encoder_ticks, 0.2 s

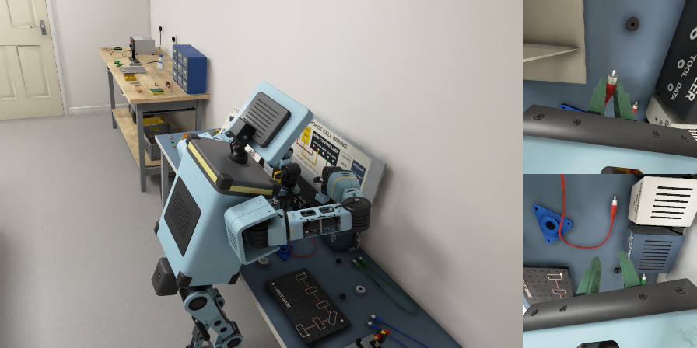R joints 121 24 -101 98 100 -82 -34, 474 -80 180, 1 0 -100, 96 27 1, 30. L joints 120 29 -112 116 -89 72 -13, 399 104 103, 1 1 -100, 99 -14 1, 13. Torso joints 469. Base. Camera -494 -1056 1156, 46 72 -52, 87 -47 12
3423,2322,896,3159,3189,1110,1660,30,3414,2376,773,3370,1040,2863,1901,13,469,0,0,2048

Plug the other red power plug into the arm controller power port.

3391,2263,890,3122,3165,1130,1707,30,3438,2449,772,3428,1046,2881,1884,0,469,0,0,2048
